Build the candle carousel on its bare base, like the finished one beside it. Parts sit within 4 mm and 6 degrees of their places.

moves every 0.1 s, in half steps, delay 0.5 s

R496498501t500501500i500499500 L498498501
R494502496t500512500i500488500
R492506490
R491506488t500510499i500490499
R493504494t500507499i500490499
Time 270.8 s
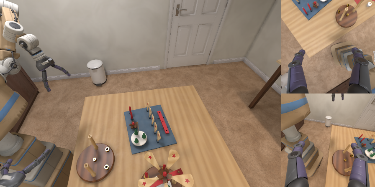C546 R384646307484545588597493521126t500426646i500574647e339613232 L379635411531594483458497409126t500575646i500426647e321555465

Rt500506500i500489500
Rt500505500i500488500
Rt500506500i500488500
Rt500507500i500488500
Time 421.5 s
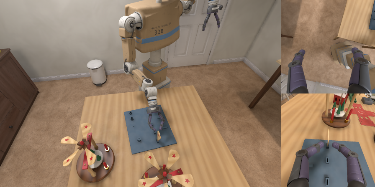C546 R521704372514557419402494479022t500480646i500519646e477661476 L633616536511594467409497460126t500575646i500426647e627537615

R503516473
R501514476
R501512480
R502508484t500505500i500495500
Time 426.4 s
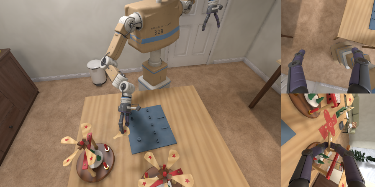C546 R471671349491554416472418450000t500494645i500507646e443639457 L633616536511594467409497460126t500575646i500426647e627537615

R450488487498496511500e483474496
R462496491500498504500
R479498495
hold
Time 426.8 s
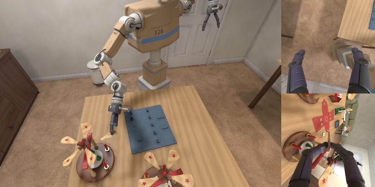C546 R459666345487550414498413450000t500494645i500507646e436632456 L633616536511594467409497460126t500575646i500426647e627537615

hold
hold
R501496504
hold
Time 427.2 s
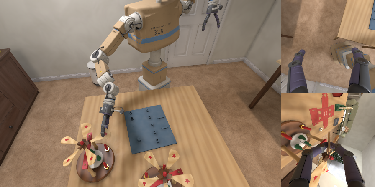C546 R449665342486549414506413450000t500494645i500507646e432627455 L633616536512594467409497460126t500575646i500426647e627537615

R504496505
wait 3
R497496503
R494498502497504499500
R492498501
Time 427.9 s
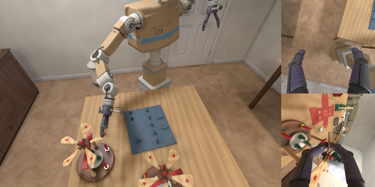C546 R449665342486549414506413450000t500494645i500507646e432626455 L633616536511594467409497460126t500575646i500426647e627537615

R492498501
R492496501500502500500
R494496500
R494498500
R491498499
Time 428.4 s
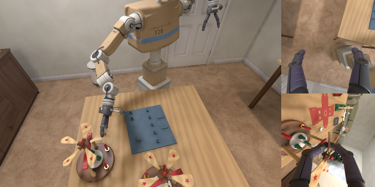C546 R448665342485548414505413451000t500494645i500507646e432627455 L633616536511594467409497460126t500575646i500426647e627537615

R491498499
R490496497
R489498498
R489498500
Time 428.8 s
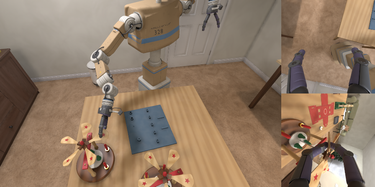C546 R447666341484548414504413451000t500494645i500507646e432627455 L633616536511594467409497460126t500575646i500426647e627537615

R491498499
R494496500
R501496504
hold
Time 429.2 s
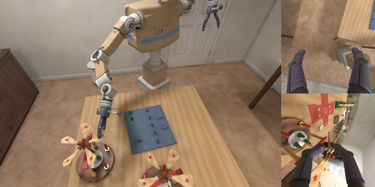C546 R445666340484548414504413451000t500494645i500507646e433627454 L633616536511594467409497460126t500575646i500426647e627537615

hold
R499496503
hold
hold
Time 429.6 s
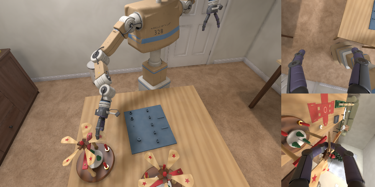C546 R443666339484548414504413451000t500494645i500507646e433626454 L633616536511594467409497460126t500575646i500426647e627537615

R500498504497498503500
R498500507495496504500
R498502507492496507500
R498504507491494510500
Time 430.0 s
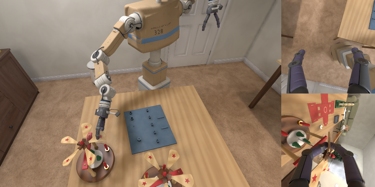C546 R443666339484548414504413451000t500494645i500507646e433627454 L633616536511594467409497460126t500575646i500426647e627537615

R499504509491494510500
R498502507492496507500
hold
Rt500511494i500482491
Rt500504498i500494497
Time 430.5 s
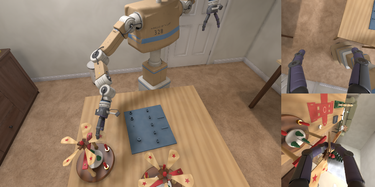C546 R443667340485545412508412454000t500494645i500507646e432627455 L633616536511594467409497460126t500575646i500426647e627537615

Rt500499500i500501500
Rt500497500i500503500
Rt500495500i500504500
Rt500487500i500512500
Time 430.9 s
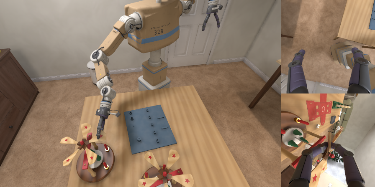C546 R443668341485540409514410458000t500494645i500507646e431628457 L633616536511594467409497460126t500575646i500426647e627537615

Ri500510500
R501496504t500493500i500507500
Ri500502500
hold
hold
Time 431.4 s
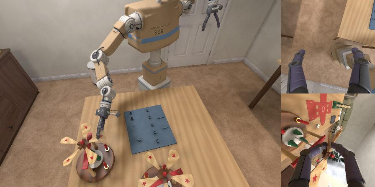C546 R443668341485540409514410458006t500489646i500512646e431628457 L633616536511594467409497460126t500575646i500426647e627537615

hold
R503490518t500497500i500503500
R504482533
R506478543
R506476545
R507466553
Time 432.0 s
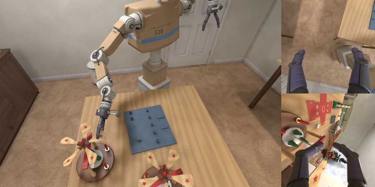C546 R443668341485540409514410458024t500480646i500520646e431628457 L633616536511594467409497460126t500575646i500426647e627537615

R510454560
R512444566
R512438566
R507446553
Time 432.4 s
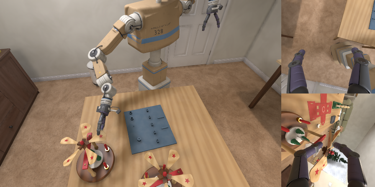C546 R444666346485540409514410458029t500477646i500522646e426625460 L633616536511594467409497460126t500575646i500426647e627537615

R502462533
R500478517
hold
hold
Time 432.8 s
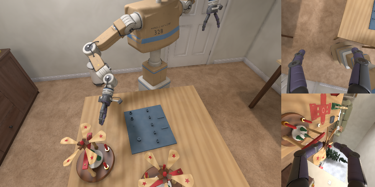C546 R446658358485540409514410458030t500477646i500523646e418619467 L633616536511594467409497460126t500575646i500426647e627537615

hold
hold
hold
hold
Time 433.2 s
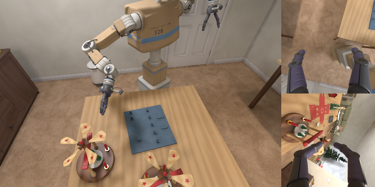C546 R447650366485540409514410458030t500477646i500523646e415620473 L633616536511594467409497460126t500575646i500426647e627537614

hold
hold
hold
hold
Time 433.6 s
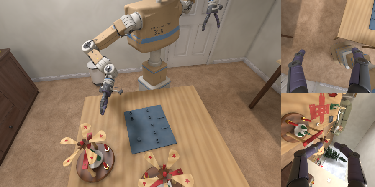C546 R447650366485540409514410458030t500477646i500523646e415620473 L633616536511594467409497460126t500575646i500426647e627537614

hold
hold
hold
hold
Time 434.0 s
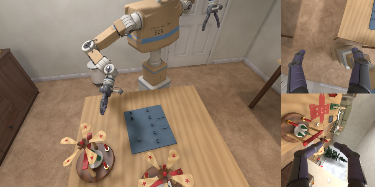C546 R447650366485540409514410458030t500477646i500523646e415620473 L633616536511594467409497460126t500575646i500426647e627537614

done
